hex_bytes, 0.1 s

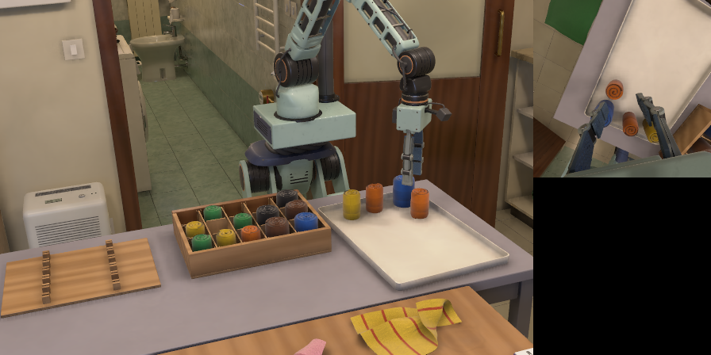R 333 670 1586, 0 100 0, -48 0 -88, 63. Base. Camera 801, -2 39 92, 100 5 0

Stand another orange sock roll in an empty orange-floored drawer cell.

8387D88268008008008B9800800800
